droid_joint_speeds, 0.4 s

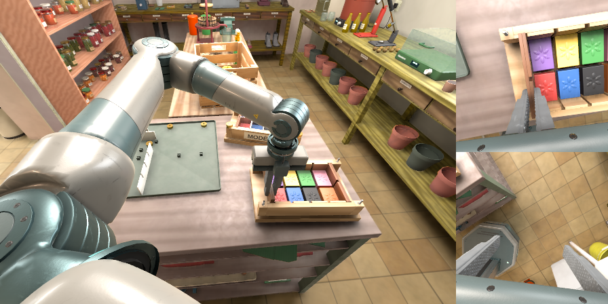R joints 101 74 -89 130 -80 97 -123, 432 -380 1031, 0 0 -100, 0 -100 0, 128. L joints 94 37 -102 125 -92 81 123, 479 136 919, 0 0 -100, 57 -82 0, 11. Torso joints 698. Base. Head 34 45. Camera 122 45 1426, 58 40 -71, 56 -83 0

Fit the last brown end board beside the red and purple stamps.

[0.00, 0.00, 0.00, 0.00, 0.00, 0.00, 0.00, 0.00, -0.06, 0.00, -0.02, -0.01, -0.07, -0.02, 0.01, 1.00, 0.000, 0.000, 0.000, 0.000, 0.00, 0.00]
